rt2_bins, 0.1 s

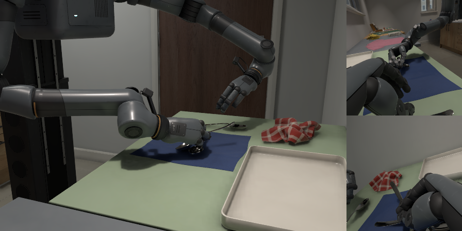R 456 15 41, 7 87 -48, 100 -4 8, 0, tips 16 43 123, 24 52 125, 6 49 124, -14 42 57. L 473 217 76, -51 -22 -83, -7 97 -21, 19, tips 17 -29 124, 25 -65 124, 6 -64 125, -13 -40 67. Base. Camera 715 -835 333, -36 90 -26, 93 37 0

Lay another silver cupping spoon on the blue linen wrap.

0 127 128 129 128 128 128 255 128 128 128 128 128 128 128 128 128 128 128 128 128 130 129 125 130 125 203 128 128 128 128 128 128 128 128 128 128 128 128 128 128 128
